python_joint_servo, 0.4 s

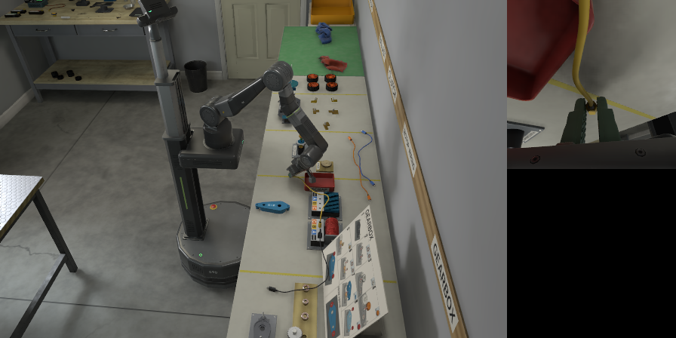R joints 23 60 79 15 74 17, 446 -175 32, -38 43 -82, -75 -67 0, 12. Torso joints 532. Base. Camera 510 -1749 1350, -12 77 -63, 99 12 -5
arm.servo_j([0.403, 1.048, 1.372, 0.255, 1.289, 0.296])
arm.gripper.move(0.012)
torso.move(0.532)
base.move(0.000, 0.000, 0.000)

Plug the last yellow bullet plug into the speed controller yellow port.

arm.servo_j([0.397, 0.792, 1.500, 0.213, 1.072, 0.216])
arm.gripper.move(0.000)
